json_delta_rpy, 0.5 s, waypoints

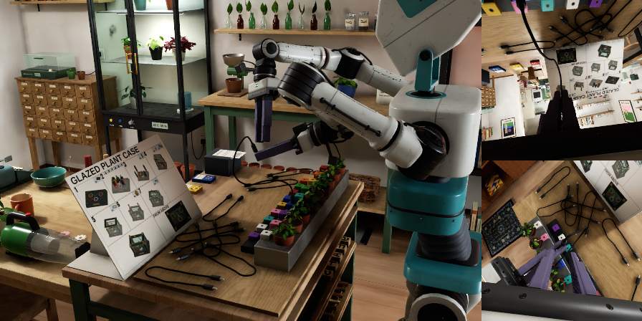R 501 81 288, -10 36 -93, 73 -61 -32, 32. L 497 108 243, 90 16 -40, -15 99 6, 4. Base. Camera -56 1386 721, 41 -85 -33, -90 -43 -3

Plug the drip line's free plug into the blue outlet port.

{"right": {"position": {"x": 18.8, "y": 28.1, "z": -12.1}, "rotation": {"roll": 1.0, "pitch": -0.2, "yaw": 0.0}}, "left": {"position": {"x": 0.0, "y": 0.6, "z": 0.9}, "rotation": {"roll": 0.1, "pitch": 0.0, "yaw": -0.1}, "grip": 0.00}}
